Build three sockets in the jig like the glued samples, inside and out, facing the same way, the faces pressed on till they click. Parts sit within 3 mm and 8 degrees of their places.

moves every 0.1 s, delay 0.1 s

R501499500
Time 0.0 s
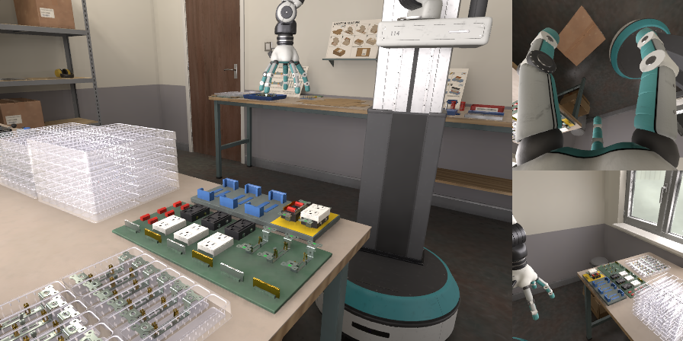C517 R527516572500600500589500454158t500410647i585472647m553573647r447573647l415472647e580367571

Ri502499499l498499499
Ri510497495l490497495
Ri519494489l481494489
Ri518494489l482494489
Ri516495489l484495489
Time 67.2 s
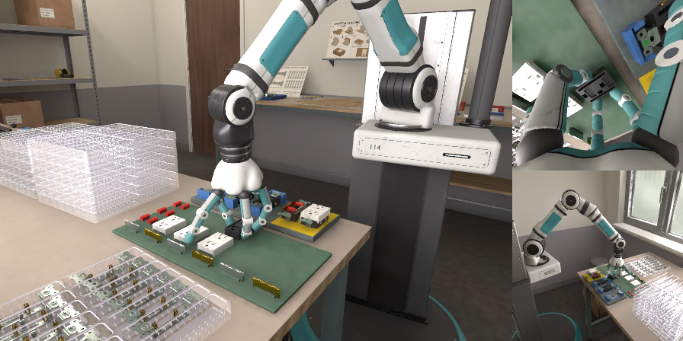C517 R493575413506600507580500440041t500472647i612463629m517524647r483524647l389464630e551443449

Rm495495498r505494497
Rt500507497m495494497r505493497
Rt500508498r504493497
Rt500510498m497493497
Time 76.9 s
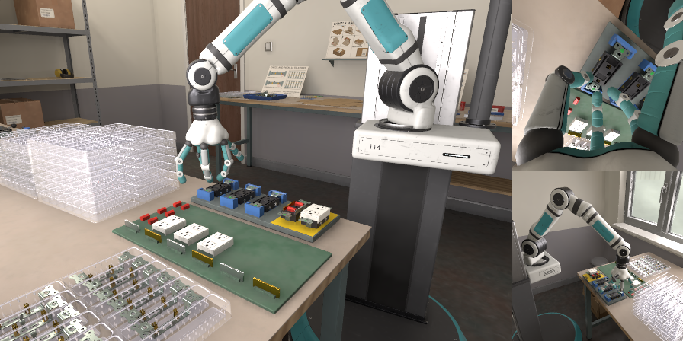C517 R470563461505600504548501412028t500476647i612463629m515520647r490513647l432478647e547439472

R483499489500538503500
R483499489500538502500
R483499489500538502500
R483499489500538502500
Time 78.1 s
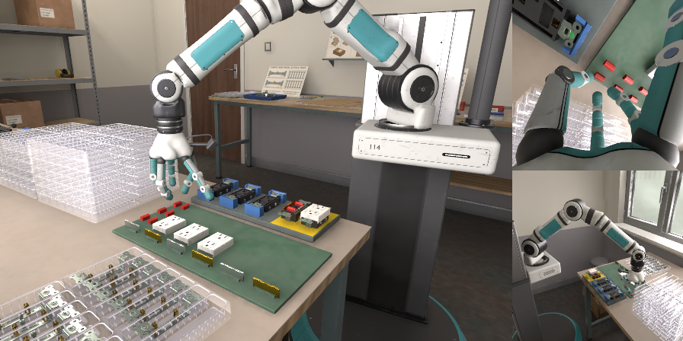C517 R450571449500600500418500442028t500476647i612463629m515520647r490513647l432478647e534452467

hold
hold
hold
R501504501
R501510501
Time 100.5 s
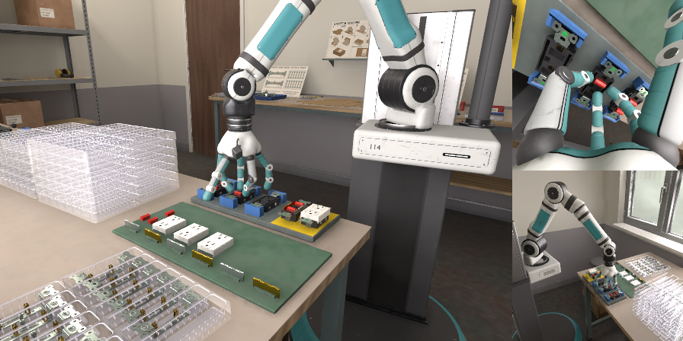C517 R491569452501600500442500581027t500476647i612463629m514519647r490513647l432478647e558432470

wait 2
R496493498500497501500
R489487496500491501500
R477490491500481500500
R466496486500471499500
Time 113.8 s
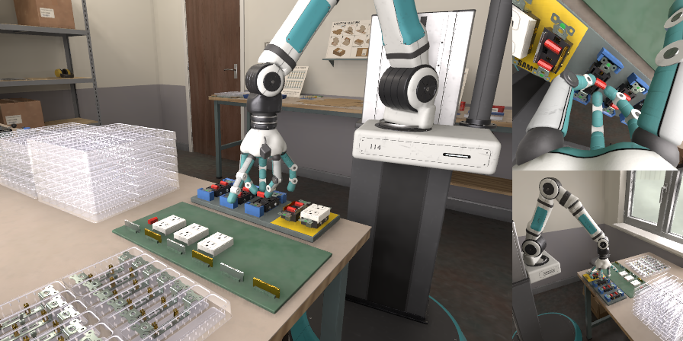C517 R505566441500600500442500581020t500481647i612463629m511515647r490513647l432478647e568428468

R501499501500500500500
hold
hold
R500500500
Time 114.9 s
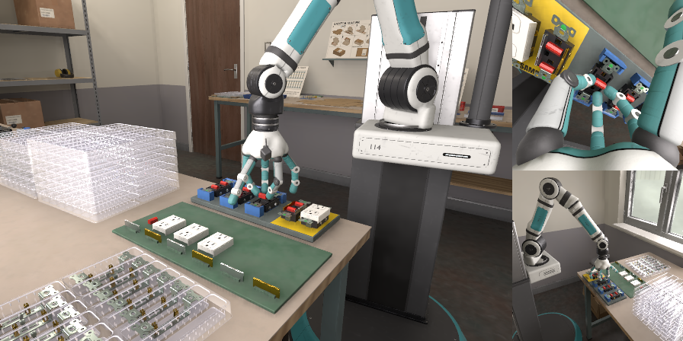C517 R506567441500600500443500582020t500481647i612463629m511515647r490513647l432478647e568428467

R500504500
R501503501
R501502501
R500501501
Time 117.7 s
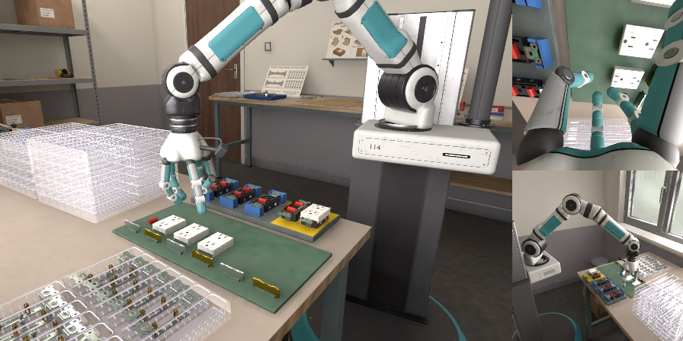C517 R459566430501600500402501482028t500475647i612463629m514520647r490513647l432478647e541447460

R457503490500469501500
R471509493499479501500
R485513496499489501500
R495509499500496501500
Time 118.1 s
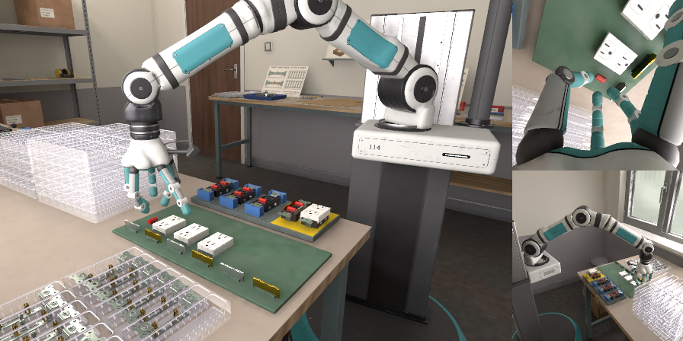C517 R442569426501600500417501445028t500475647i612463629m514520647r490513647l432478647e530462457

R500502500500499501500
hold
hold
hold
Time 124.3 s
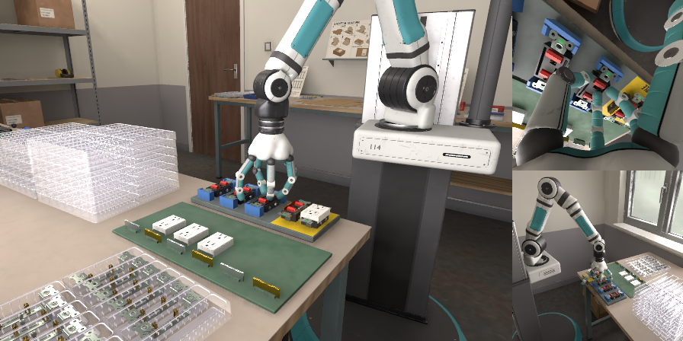C517 R509569445500600500557500418027t500476647i612463629m514519647r490513647l432478647e568427469

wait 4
R500493494500503500500
R499487486500507500500
R498490470500513500500
R497496455500520500500
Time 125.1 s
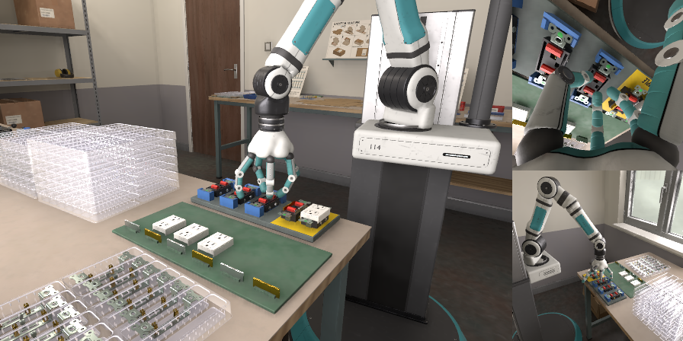C517 R509566442500600500553500415027t500475647i612463629m514519647r490513647l432478647e570427468

R497500446500524500500
R497500443499525500500
R497500443499525500500
R497499443499526500500
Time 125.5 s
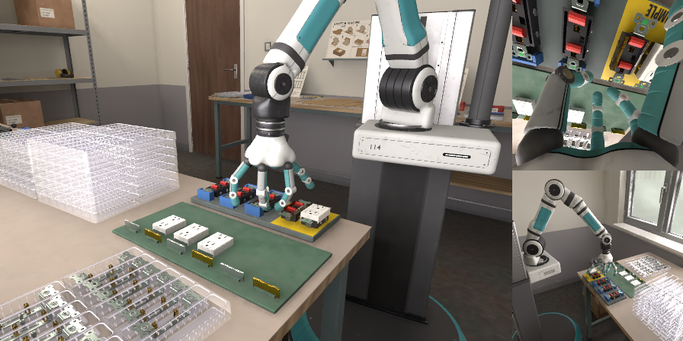C517 R507566420500600501521501402027t500475647i612463629m514519647r490513647l432478647e567430459

R497499443499526500500
R497499444499526500500
R497499444499526500500
R497499444499525500500
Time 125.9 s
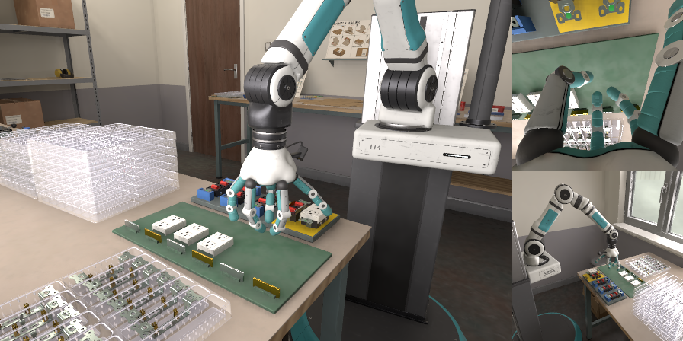C517 R506566394500600501481501402027t500475647i612463629m514519647r490513647l432478647e563437446

R497500446499524500500
R497502452499522500500
R498507467499515500500
R499511482499508500500
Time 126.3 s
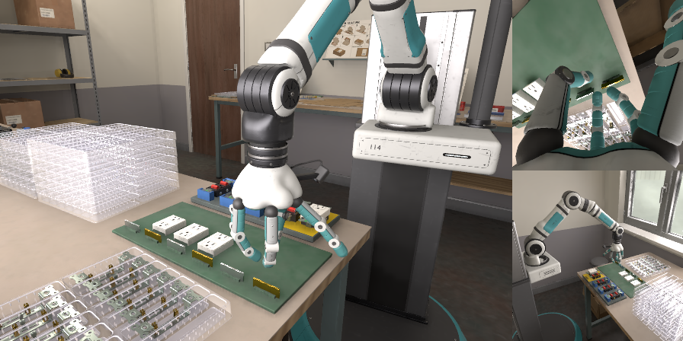C517 R504566370500600501447501416027t500475647i612463629m514519647r490513647l432478647e559447433

R500507494
R500502500499501500500
hold
hold
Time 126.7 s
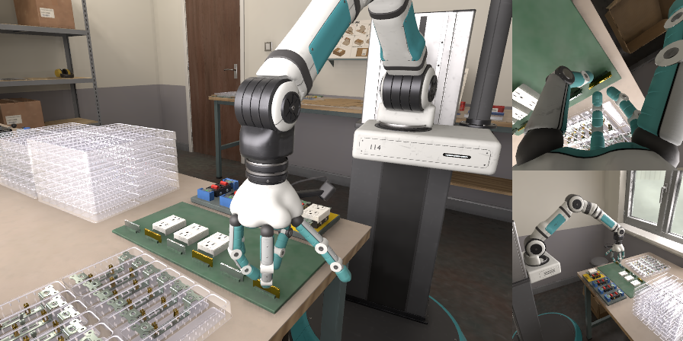C517 R504570365500600500440501420027t500475647i612463629m514519647r490513647l432478647e558451430

hold
hold
hold
R499499501
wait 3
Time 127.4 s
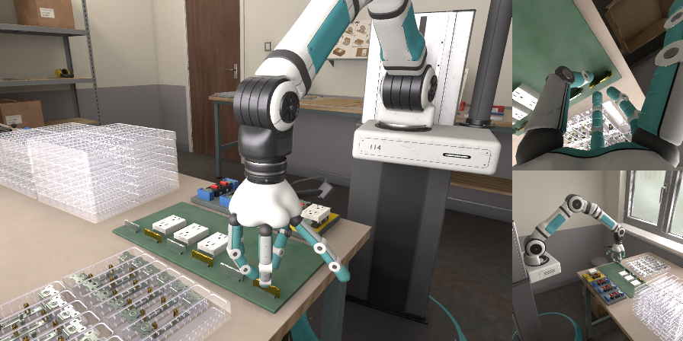C517 R503570365500600500440500420027t500475647i612463629m514519647r490513647l432478647e558451430

Rt500507501m497495500r499502500
hold
Rt500508501m497496500
Rt500508499
hold
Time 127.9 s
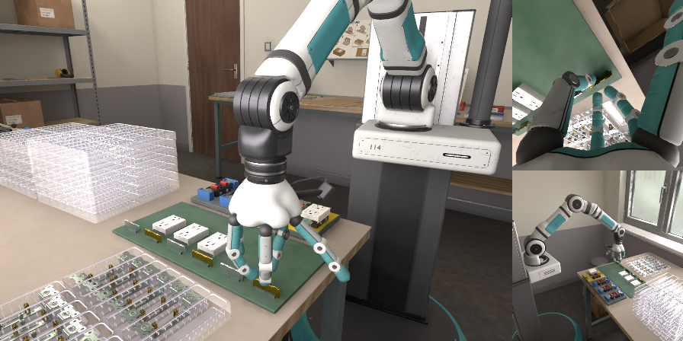C517 R503570365500600500440500420020t500483648i612463629m511515647r489515647l432478647e558451430

hold
hold
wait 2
R500505500
R501510500
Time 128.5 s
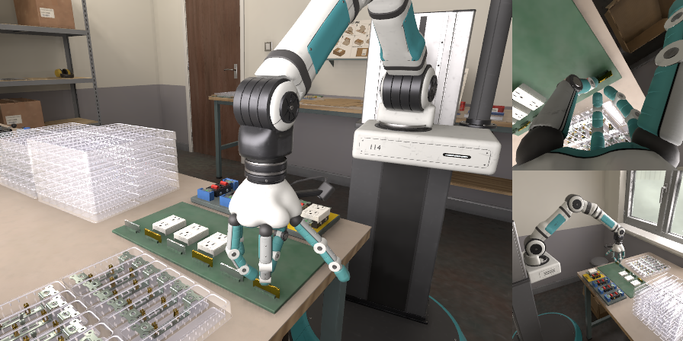C517 R503570365500600500440500420017t500488647i612463629m511515647r489515647l432478647e558451430

R501511501
R500508501
R500505501
hold
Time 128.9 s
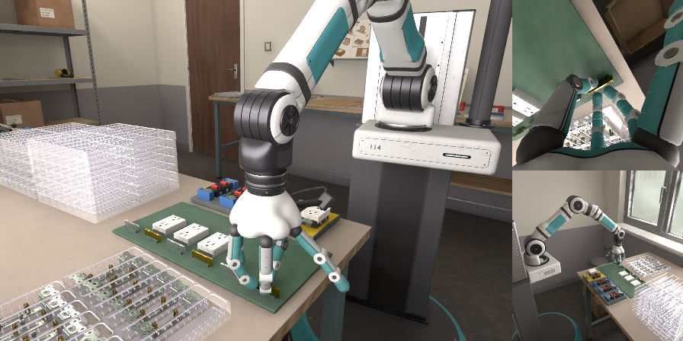C517 R503574365500600500440500420017t500488647i612463629m511515647r489515647l432478647e557453429

hold
hold
Rt500508498m497496500r503496500
hold
Rt500507498
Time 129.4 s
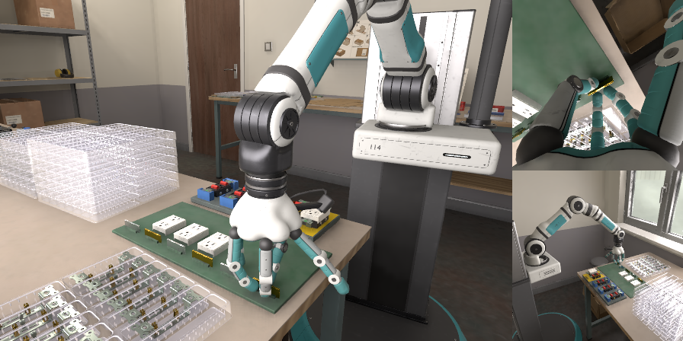C517 R503575365500600500440500420013t500491646i612463629m510514647r490514647l432478647e557453429

Rm498497500r502497500
Rt500502499r502498500
Rt500502498m497496499r503496500
Rm496495498r503496499
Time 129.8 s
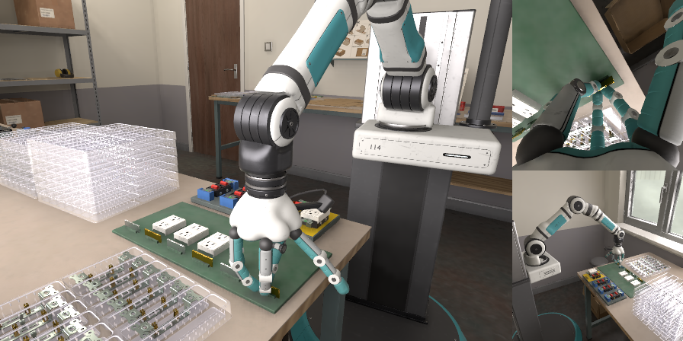C517 R503575365500600500440500420006t500495645i612463629m508511648r492512647l432478647e557453429

Rm495494497r504495498
Rt500501498m495493495r504494496
Rm497494496r502495497
Rt500502499m498495497r501497498
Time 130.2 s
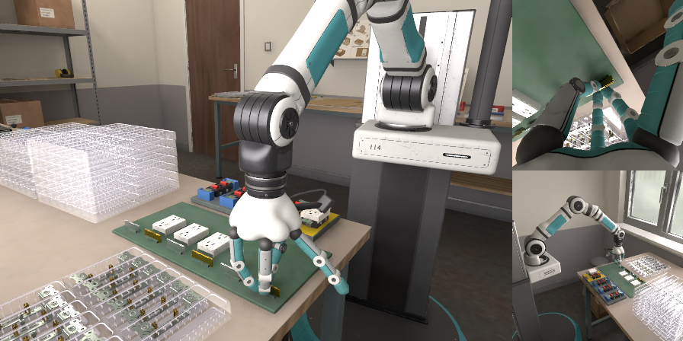C517 R503575364500600500440500420004t500494645i612463629m507509647r493510648l432478647e557453429

hold
hold
R500486503500501500500
R500473508500504500500
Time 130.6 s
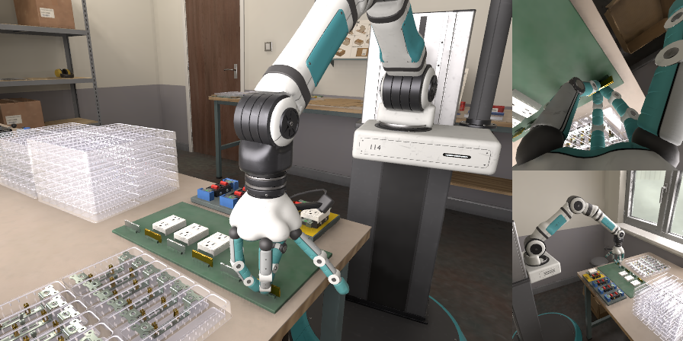C517 R504574365500600500440500420004t500494645i612463629m507509647r493510647l432478647e557453429

R500469523500512500500t500503499m500501500r500500499
R501474540500522500500t500505498m501502500
R500484552500529500500t500506498m501502500
R500495559500532500500t500506498r501499498
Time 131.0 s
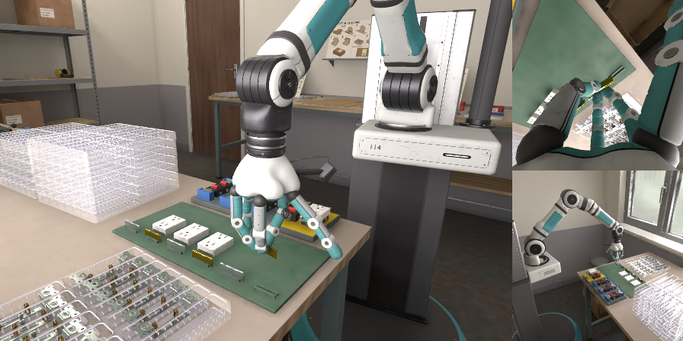C517 R504562377500600499422499437005t500495645i612463629m507511647r492511647l432478647e561443437

R500499562500534500500m500498499r501497498
R501499562501535499500t500502499m500496498r502494497
R501499561501534499500
R500500561501534500500
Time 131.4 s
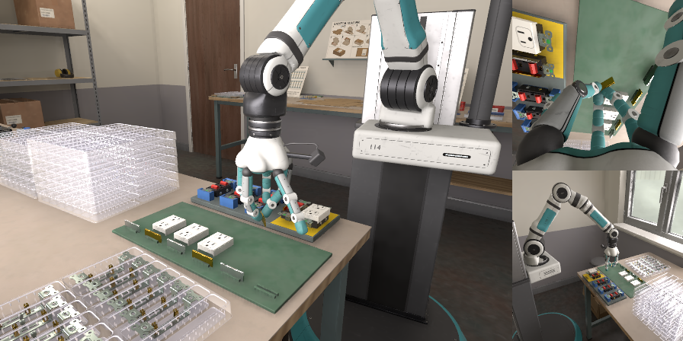C517 R504562404500600499401500485005t500497645i612463629m508512647r493512647l432478647e564434451

R500499562501534500500
R501499561501533500500
R501499557501531500500
R500500551500528500500
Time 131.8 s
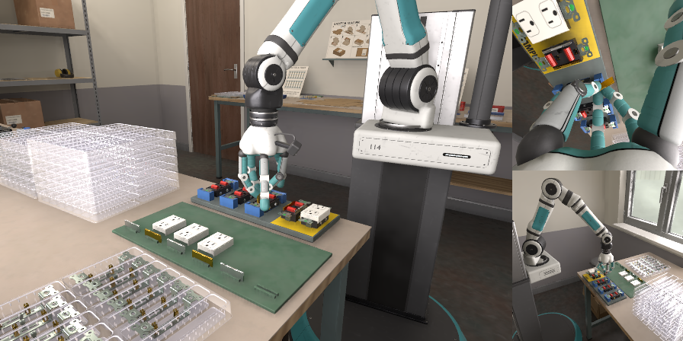C517 R504562431500600500407500536005t500496645i612463629m508511647r493511647l432478647e568428464

R500503537500521500500
R500506522501512500500
R500505509501505500500
R501502503501501500500
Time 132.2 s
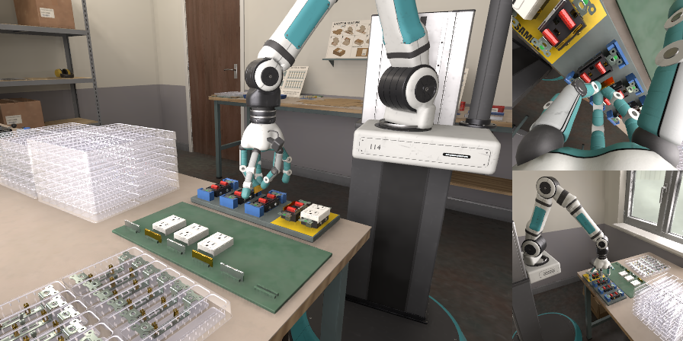C517 R504564445500600499420501560005t500496645i612463629m508511647r493511646l432478647e570427470

hold
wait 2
R500499500
hold
hold
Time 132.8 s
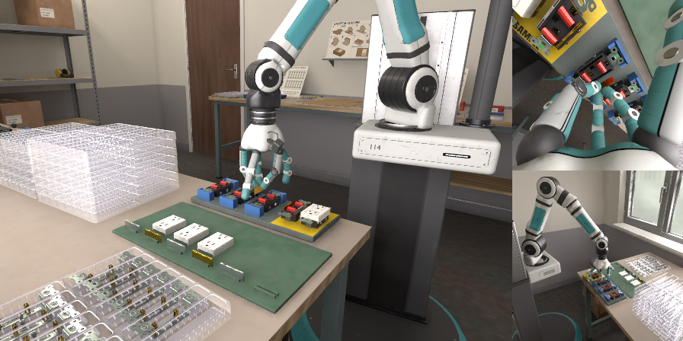C517 R504564446500600500420500561005t500496645i612463629m508511647r493511646l432478647e569427470

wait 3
R500500500498500497500
R500501500496499495500
R499501500495499494500
R499501500496499493500
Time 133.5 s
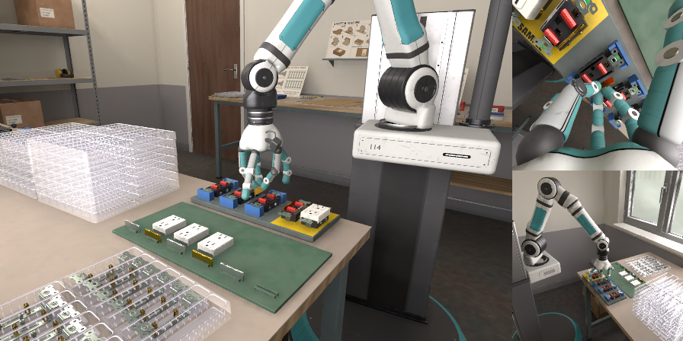C517 R505564445505600496420507560005t500496645i612463629m508511647r493511646l432478647e568427470

R499504498503499491500
R498506497509499490500
R498506498508499494500
R500504500
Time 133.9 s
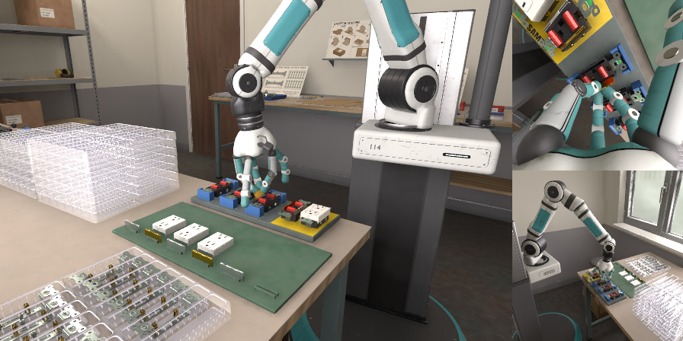C517 R504566445519598502421514559005t500496645i612463629m508511647r493511646l432478647e560431468

R501502500
R501502500
R501503501497501502500
R501502502494501505500
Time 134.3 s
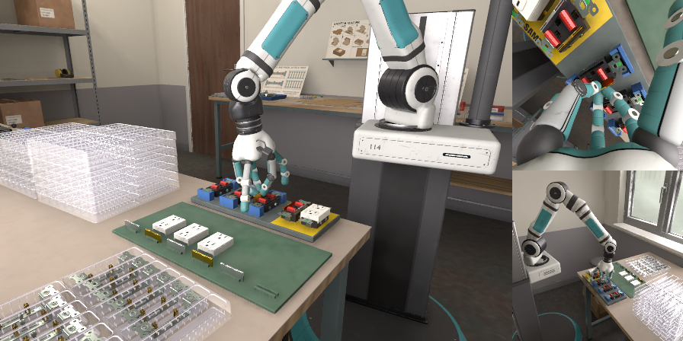C517 R504568444518598503421513559005t500496645i612463629m508511647r493511646l432478647e558432466

R502501503492500506500
R502501503493500505500
R501501502496501503500
hold
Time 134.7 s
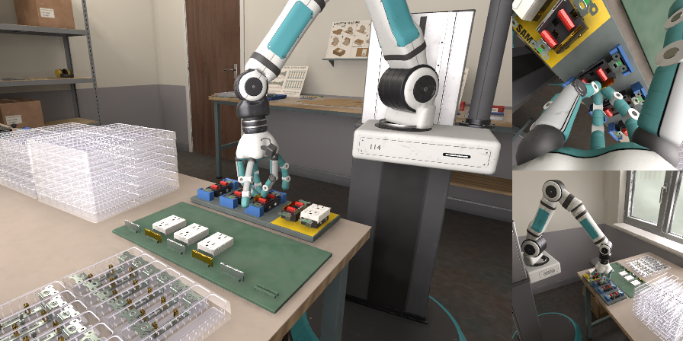C517 R504569445511599493420513559005t500496645i612463629m508511647r493511646l432478647e561430469

R501499500
hold
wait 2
Rt500494500m503504500r497504500
hold
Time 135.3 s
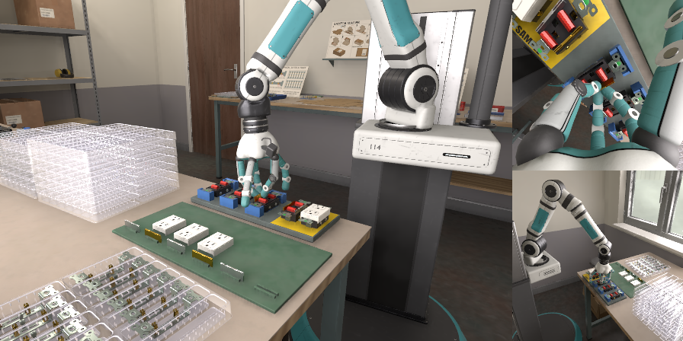C517 R504569445511599492420513559005t500496645i612463629m508511647r493511646l432478647e562430469

Rt500494500
Rt500496501m502503500r497503500
Rm501501500r499501500
hold
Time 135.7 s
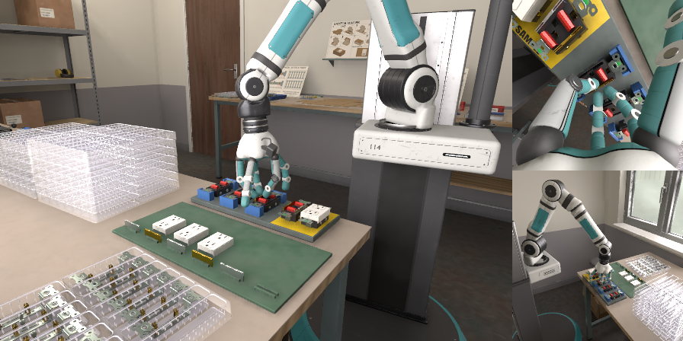C517 R504569445511599492420513559015t500489645i612463629m511515646r490515646l432478647e562430469

Rm500499500
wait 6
R496493497500503500500
R490487492501509500500
R478490483503519500500
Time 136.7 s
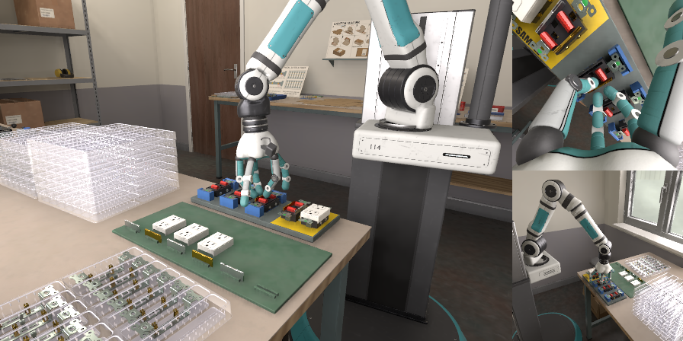C517 R504568444510599492422513561016t500488646i612463629m511515646r489515646l432478647e562430469

R465497474504529500500
R456500468505535500500
R452500465505539501500
R452499465504540501500
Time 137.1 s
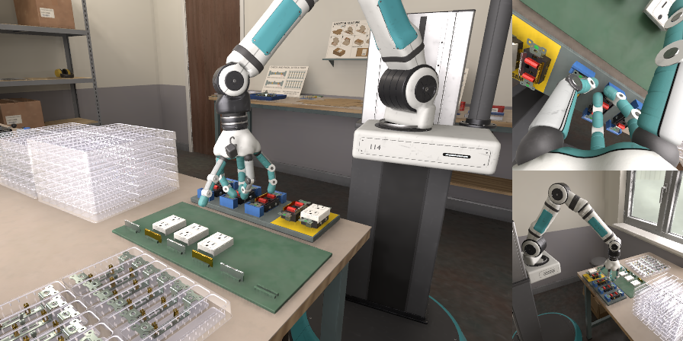C517 R489566434508600495452509587016t500488646i612463629m511515646r489515646l432478647e555435464

R452499465503540502500
R452499465503541502500
R453499465503540502500
R456500468503536503500
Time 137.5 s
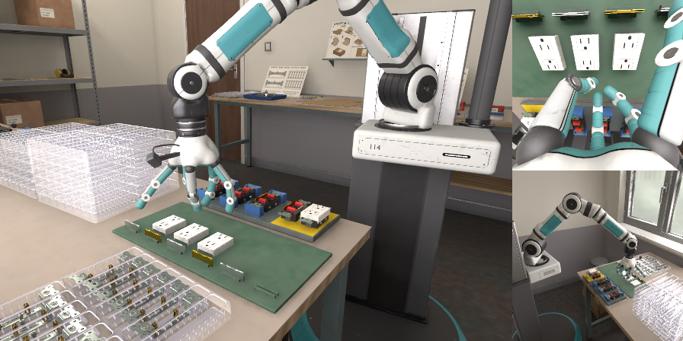C517 R467566418504600498513502599016t500488646i612463629m511515646r489515646l432478647e542448455

R463502472502532503500
R475507482501522503500
R486511490500512502500
R495507496499505501500
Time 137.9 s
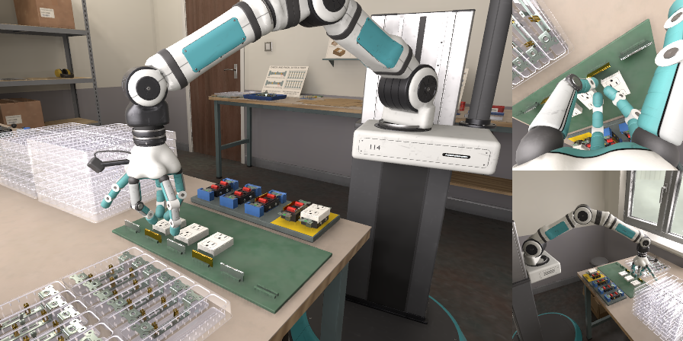C517 R450568406501600501556499583016t500488646i612463629m511515646r489515646l432478647e533463448

hold
R501499501
hold
hold
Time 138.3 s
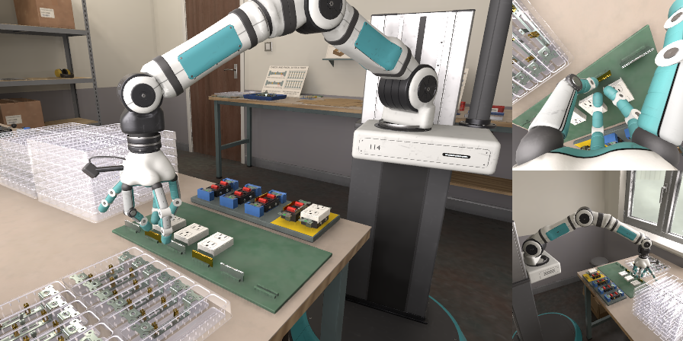C517 R449570405500600500560500580016t500488646i612463629m511515646r489515646l432478647e532465447

hold
R502504500
R502509500
R501511500
R500508500
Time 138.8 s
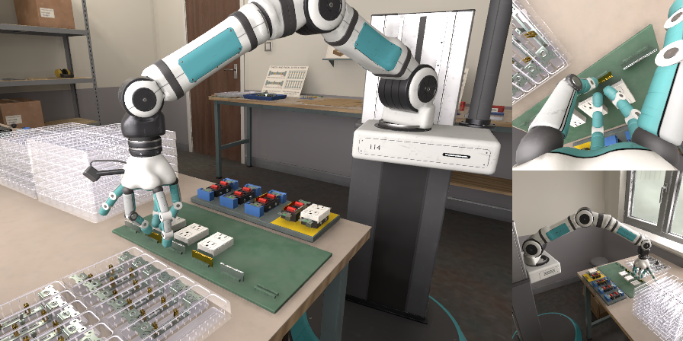C517 R449572405500600500560500580016t500488646i612463629m511515646r489515646l432478647e531466447

R501504500
hold
hold
hold
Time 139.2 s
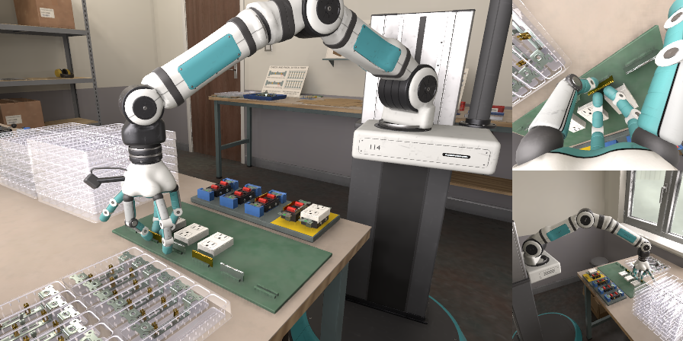C517 R449575405500600500560500580016t500488646i612463629m511515646r489515646l432478647e531468446

hold
Rt500507498m497497500r502496500
hold
Rm497497500r502496500
Rm497496500r503497500
Rt500502500m498497500r502498500
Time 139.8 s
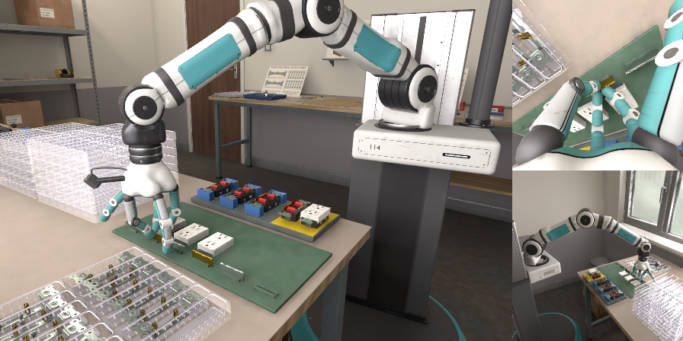C517 R449575405500600500560500580007t500494645i612463629m508512647r491512647l432478647e531468446

Rr503497500
Rt500503500m499497499r503496499
R501499501m498496499
Rm498495498r503495498
Rt500502499m497494497r503495497
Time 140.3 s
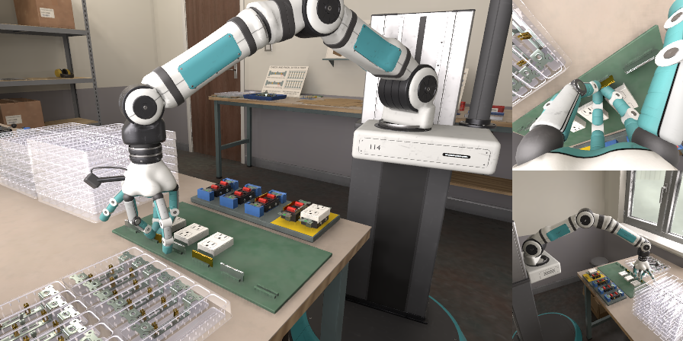C517 R449575405500600500559500580004t500495646i612463629m508511647r493510648l432478647e531467446

Rt500502497r502496497
Rm497496497r500498498
R501497501
R502485502
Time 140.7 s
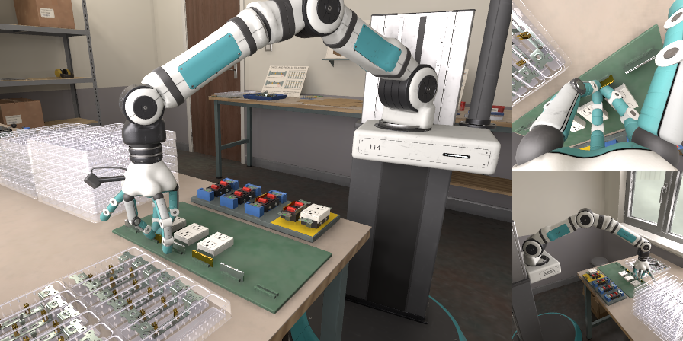C517 R449575405500600500560500580004t500494645i612463629m507509647r493509647l432478647e531468446

R504473505500496500500
R514470517500485500500
R524474531500474500500
R532484542500465500500
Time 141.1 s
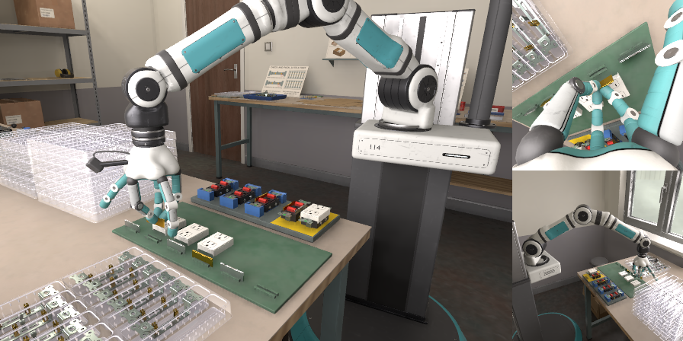C517 R451566408500600500551500586004t500494645i612463629m507509647r492510647l432478647e534460449

R536494547500460500500
R538499549501459500500
R538499549501458500500
R538499549500458499500
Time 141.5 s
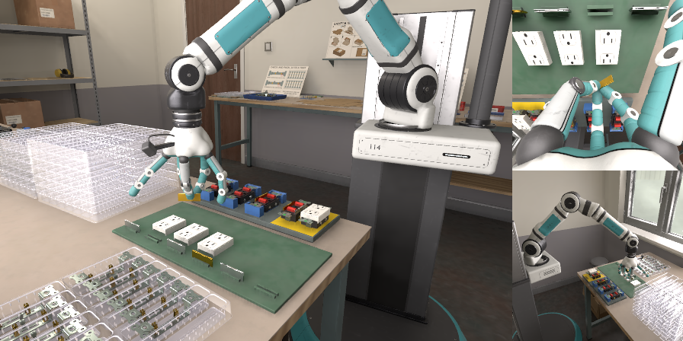C517 R467562428500600500495500600004t500494645i612463629m507509647r492510647l432478647e546443460

R537499548500459499500
R534499544501462500500
R529500538501467500500
R521503527501477499500
